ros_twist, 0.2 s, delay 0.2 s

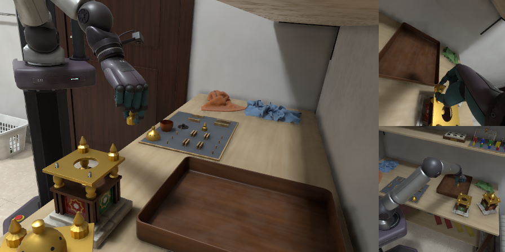R 694 111 248, 0 0 -100, 96 29 0, 10, tips 15 28 124, 15 62 125, 7 45 62, -10 43 56, -22 42 51. Camera 1263 -113 472, -77 52 -37, 53 84 8

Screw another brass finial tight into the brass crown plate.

twist: {linear: {x: 0.105, y: -0.187, z: -0.049}, angular: {x: -0.02, y: -0.03, z: -0.10}}
gripper: {position: 0.000}
thumb: {thumb_x: 0.000, thumb_y: 0.000, thumb_z: 0.000}
index: {index_x: 0.000, index_y: 0.000, index_z: 0.000}
middle: {middle_x: 0.000, middle_y: 0.000, middle_z: 0.000}
ring: {ring_x: 0.000, ring_y: 0.000, ring_z: 0.000}
little: {little_x: 0.000, little_y: 0.000, little_z: 0.000}
